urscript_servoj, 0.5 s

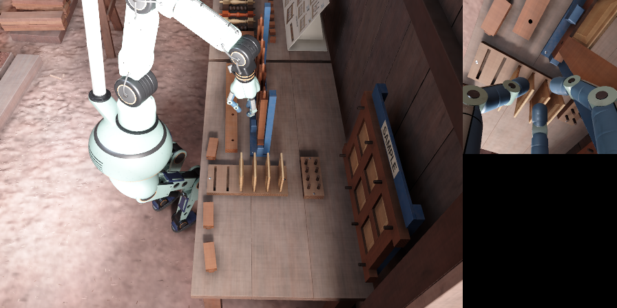R joints 66 1 105 13 68 -32, 184 -356 258, 4 -1 -100, 78 -63 4, 27, tips 0 -22 146, 18 10 147, -19 11 146. Torso joints 164. Base. Camera -452 -1055 1289, 37 45 -81, 77 -63 0
servoj([1.1598, 0.0140, 1.8382, 0.2266, 1.1929, -0.5511])
rq_move(207)
set_thumb([0.000, -0.022, 0.146])
set_index([0.018, 0.010, 0.147])
set_middle([-0.019, 0.011, 0.146])
set_torso([0.164])
set_base([0.000, 0.000, 0.0000])

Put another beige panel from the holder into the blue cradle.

servoj([1.3444, 0.2046, 1.8286, 0.2512, 1.0397, -0.7663])
set_middle([-0.018, 0.011, 0.146])
